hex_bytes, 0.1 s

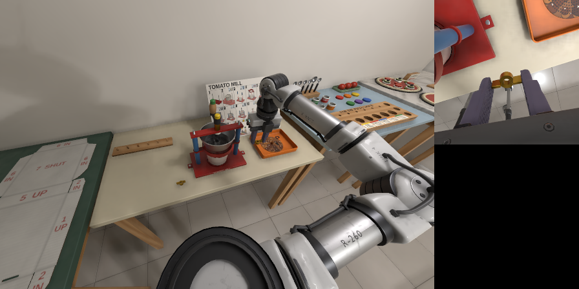R 169 412 430, 0 100 1, 98 0 19, 37. Camera 568, 0 71 70, 100 0 0

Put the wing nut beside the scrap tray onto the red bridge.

87079A71C8007FF7B9C19
